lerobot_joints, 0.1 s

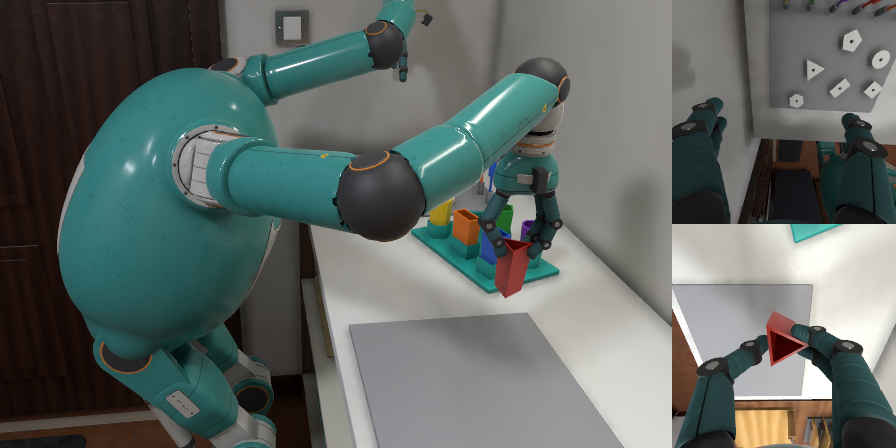R joints 101 88 -57 101 103 -103 38, 485 -342 1013, 1 0 -100, 100 4 1, 24, tips 0 -23 145, 12 16 147, -12 21 146. L joints 131 11 83 87 -104 -115 14, 475 417 1109, 0 0 -100, 0 -100 0, 126, tips 0 75 145, 12 -74 147, -12 -74 147. Torso joints 406. Base. Camera 113 -1094 1434, 13 89 -44, 99 -14 1
{"right_j1.pos": 101.5, "right_j2.pos": 87.7, "right_j3.pos": -57.0, "right_j4.pos": 100.9, "right_j5.pos": 103.2, "right_j6.pos": -102.7, "right_j7.pos": 37.7, "right_grip.pos": 19, "right_thumb_x.pos": 0.0, "right_thumb_y.pos": -22.8, "right_thumb_z.pos": 145.4, "right_index_x.pos": 11.5, "right_index_y.pos": 15.9, "right_index_z.pos": 147.2, "right_middle_x.pos": -11.5, "right_middle_y.pos": 20.8, "right_middle_z.pos": 146.4, "left_j1.pos": 131.5, "left_j2.pos": 11.5, "left_j3.pos": 82.9, "left_j4.pos": 86.5, "left_j5.pos": -104.5, "left_j6.pos": -115.0, "left_j7.pos": 14.4, "left_grip.pos": 100, "left_thumb_x.pos": 0.0, "left_thumb_y.pos": 75.2, "left_thumb_z.pos": 145.4, "left_index_x.pos": 11.5, "left_index_y.pos": -74.1, "left_index_z.pos": 146.5, "left_middle_x.pos": -11.5, "left_middle_y.pos": -74.1, "left_middle_z.pos": 146.5, "t1.pos": 406.2, "forward.pos": 0.0, "left.pos": 0.0, "turn_left.pos": 0.0}

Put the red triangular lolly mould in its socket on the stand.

{"right_j1.pos": 104.7, "right_j2.pos": 80.0, "right_j3.pos": -56.5, "right_j4.pos": 100.1, "right_j5.pos": 102.5, "right_j6.pos": -105.1, "right_j7.pos": 43.1, "right_grip.pos": 7, "right_thumb_x.pos": 0.0, "right_thumb_y.pos": -15.1, "right_thumb_z.pos": 143.2, "right_index_x.pos": 11.5, "right_index_y.pos": 8.6, "right_index_z.pos": 145.0, "right_middle_x.pos": -11.5, "right_middle_y.pos": 15.6, "right_middle_z.pos": 145.2, "left_j1.pos": 131.5, "left_j2.pos": 11.5, "left_j3.pos": 82.9, "left_j4.pos": 86.6, "left_j5.pos": -104.5, "left_j6.pos": -115.1, "left_j7.pos": 14.4, "left_grip.pos": 100, "left_thumb_x.pos": 0.0, "left_thumb_y.pos": 75.2, "left_thumb_z.pos": 145.4, "left_index_x.pos": 11.5, "left_index_y.pos": -74.1, "left_index_z.pos": 146.5, "left_middle_x.pos": -11.5, "left_middle_y.pos": -74.1, "left_middle_z.pos": 146.5, "t1.pos": 406.2, "forward.pos": 0.0, "left.pos": 0.0, "turn_left.pos": 0.0}
